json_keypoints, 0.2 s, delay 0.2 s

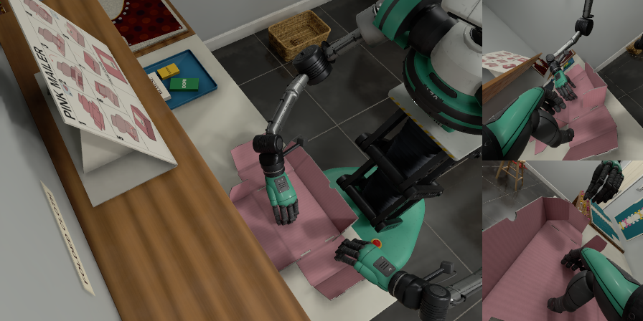R 510 -36 817, 2 0 -100, 9 100 1, 74, tips 16 2 124, 21 91 125, 4 90 125, -12 92 122, -27 93 108. L 480 209 926, 13 -36 -92, -9 92 -37, 43, tips 15 -18 125, 21 -76 126, 4 -77 125, -12 -77 121, -27 -79 109. Base. Camera 876 307 1884, -27 -43 -86, -86 52 1
{"right": {"points": [507.5, -36.1, 936.7, 505.8, -82.4, 816.4, 514.3, 11.0, 816.9], "thumb": [15.6, 1.8, 124.3], "index": [21.0, 90.9, 125.3], "middle": [4.1, 90.3, 124.7], "ring": [-12.5, 91.6, 121.6], "little": [-27.3, 93.3, 107.7]}, "left": {"points": [464.4, 252.5, 1036.8, 476.9, 238.7, 914.1, 482.5, 180.1, 937.6], "thumb": [15.3, -17.9, 124.8], "index": [20.9, -76.1, 125.6], "middle": [4.0, -76.5, 125.3], "ring": [-12.1, -76.5, 121.3], "little": [-27.5, -78.8, 109.3]}, "base": [0.0, 0.0, 0.000]}

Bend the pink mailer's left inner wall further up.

{"right": {"points": [506.9, -38.0, 925.5, 504.5, -83.9, 805.4, 512.6, 8.2, 805.6], "thumb": [14.6, 3.3, 124.7], "index": [21.2, 90.2, 125.5], "middle": [4.4, 90.6, 125.1], "ring": [-12.5, 91.4, 121.6], "little": [-28.0, 93.9, 107.8]}, "left": {"points": [474.8, 289.8, 966.2, 497.0, 270.3, 845.7, 497.4, 212.9, 871.4], "thumb": [15.1, -18.0, 124.8], "index": [20.7, -76.5, 125.6], "middle": [4.0, -76.4, 125.3], "ring": [-12.1, -76.4, 121.3], "little": [-27.5, -78.7, 109.4]}, "base": [-0.1, 0.0, 0.000]}
